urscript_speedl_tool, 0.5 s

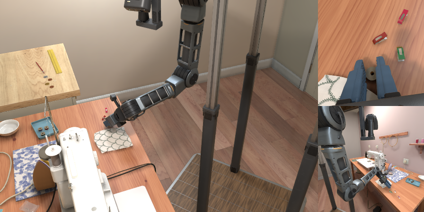R -262 1065 1310, -55 70 46, 65 2 76, 20. Camera 1090, -1 60 80, 100 2 0

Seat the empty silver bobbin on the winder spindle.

speedl(in_tool([0.076, -0.047, -0.115, 0.16, 0.04, -0.14]), a=5)
rq_move(255)
